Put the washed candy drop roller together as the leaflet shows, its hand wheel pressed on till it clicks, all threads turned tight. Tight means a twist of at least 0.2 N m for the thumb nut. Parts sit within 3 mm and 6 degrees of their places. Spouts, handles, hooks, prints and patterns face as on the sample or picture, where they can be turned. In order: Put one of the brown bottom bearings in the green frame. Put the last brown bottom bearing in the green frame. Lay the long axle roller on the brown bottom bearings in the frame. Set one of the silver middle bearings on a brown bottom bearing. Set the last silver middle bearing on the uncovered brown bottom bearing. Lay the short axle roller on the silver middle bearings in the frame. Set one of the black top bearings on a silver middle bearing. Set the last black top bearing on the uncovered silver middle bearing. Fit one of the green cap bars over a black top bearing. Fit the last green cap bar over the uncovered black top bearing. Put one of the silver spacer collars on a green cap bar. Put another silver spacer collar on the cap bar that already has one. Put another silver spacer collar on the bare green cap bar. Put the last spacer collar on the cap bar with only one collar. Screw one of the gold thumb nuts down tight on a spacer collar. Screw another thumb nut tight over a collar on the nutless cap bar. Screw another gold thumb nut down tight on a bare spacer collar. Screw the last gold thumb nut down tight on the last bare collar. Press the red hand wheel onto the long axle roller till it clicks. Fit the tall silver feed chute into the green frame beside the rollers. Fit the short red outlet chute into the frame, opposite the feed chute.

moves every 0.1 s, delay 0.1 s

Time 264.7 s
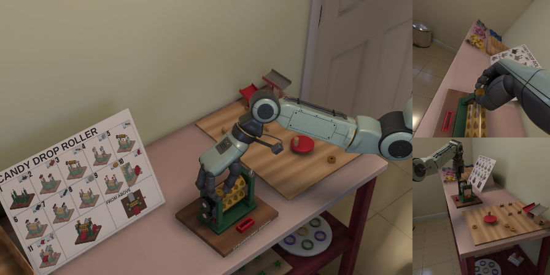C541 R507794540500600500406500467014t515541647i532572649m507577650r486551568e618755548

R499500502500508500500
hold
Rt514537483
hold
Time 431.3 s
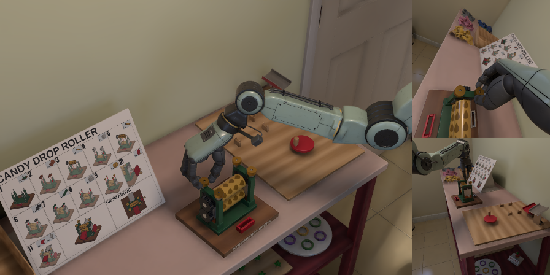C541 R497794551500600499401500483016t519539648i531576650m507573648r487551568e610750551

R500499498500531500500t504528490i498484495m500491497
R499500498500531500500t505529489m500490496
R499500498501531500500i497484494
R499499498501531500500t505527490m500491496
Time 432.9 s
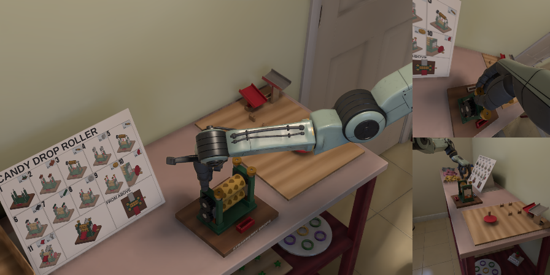C541 R496794549500600499506501600018t518538648i531576650m507575649r487552567e582720532

R499500500500492500500t501500500
R500500500500484501500t501500500i500501500m500500499
R500500500500479500500t501498500i500503500m500502500
R500500500500477500500
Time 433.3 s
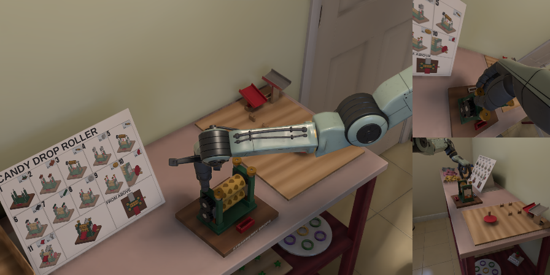C541 R496794549500600499485501599022t519536649i531578650m507577649r487552567e589731533

R500500500500474500500t500498500i500501500m500502500
R501500500500470501500i500499500m500501500
R501500501500467501500i500498500
R502500501500466500500m500499500
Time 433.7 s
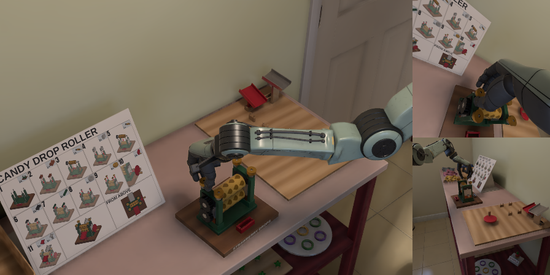C541 R496794550500600500443500582025t519534649i531579650m507579649r487552567e602744537

R501500501500466500500t500499500r500499502
R500501501500467501500i500501500r500499506
R500501501499467501500t501499500m501501501r500497508
R500501501499468500500r500498508
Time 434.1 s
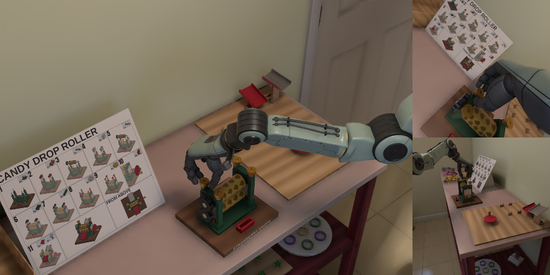C541 R496794550500600500410500543026t519534649i531579650m507578649r487550573e610751543

R500500501499470500500r500499506
R500500501499470500500
R500500501499470500500r500500502
R500500501499470500500
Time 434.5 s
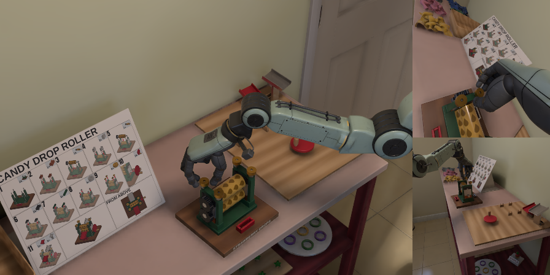C541 R496794550500600500400500497026t519533649i531579650m508579650r487549579e611751549

R500501501499469500500
R500501501499469500500
R499500501499468500500
R500500501500467499500
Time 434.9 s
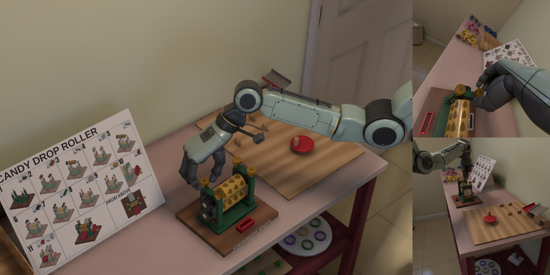C541 R496794550499600500413499451026t519533649i531579650m508579650r487548580e605746556

R500500501500466499500
R500500500499467499500
R500499500499472499500
R499499500500477500500
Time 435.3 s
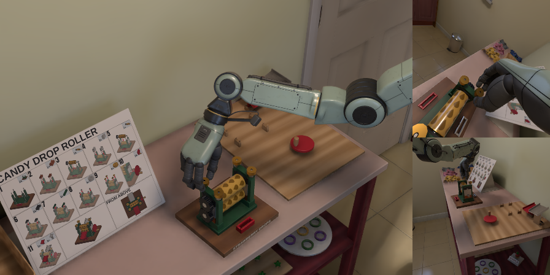C541 R496794550500600500446500416026t519533649i531579650m508579650r487548580e592733561

R500500501500480500500t500502500i500497500m500497500
R500500501500482499500t500505500i500495500m500495500
R500499500500486499500i500495500m500495500
R500499500500492500500t500504500i500499500m500496500
